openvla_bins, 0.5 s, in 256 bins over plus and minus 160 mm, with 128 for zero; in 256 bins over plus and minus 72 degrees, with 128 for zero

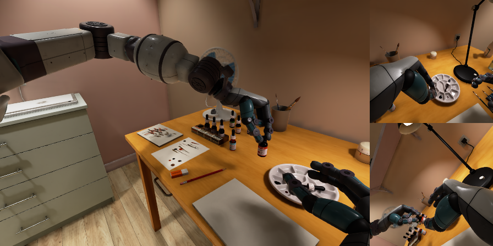R 254 113 359, -25 -37 90, 96 -17 20, 46, tips 21 25 153, 34 91 155, 9 91 155. L 235 37 515, 28 95 -10, -90 23 -36, 1, tips 21 -42 153, 24 -71 155, 9 -55 79. Base. Camera 410, -7 -91 -40

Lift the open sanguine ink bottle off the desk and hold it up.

128 128 128 128 128 128 99 128 128 128 128 128 128 128 128 128 129 137 42 128 128 128 0 128 128 128 128 128 128 128 128 128 128 128 128
